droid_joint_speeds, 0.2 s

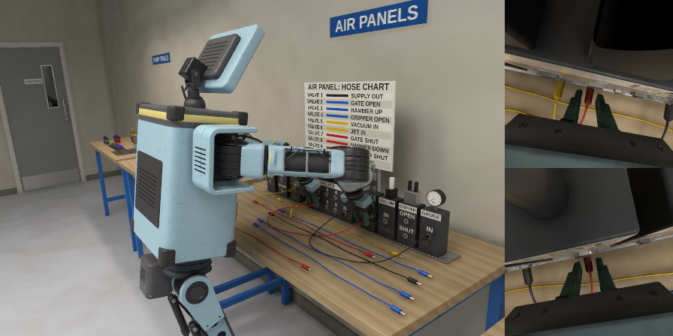R joints 93 34 -107 83 -113 57 -121, 583 -212 903, 36 0 -93, 1 -100 0, 27. L joints 90 14 -102 74 -118 64 -110, 581 59 903, 38 1 -92, 1 -100 0, 26. Torso joints 508. Base. Camera -470 -1133 1471, 51 82 -24, 84 -54 -5

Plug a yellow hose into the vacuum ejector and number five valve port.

[0.01, 0.01, 0.00, 0.02, 0.00, 0.01, 0.02, 0.76, 0.01, 0.01, 0.00, 0.04, -0.01, 0.01, 0.02, 0.77, 0.000, 0.000, 0.000, 0.00]
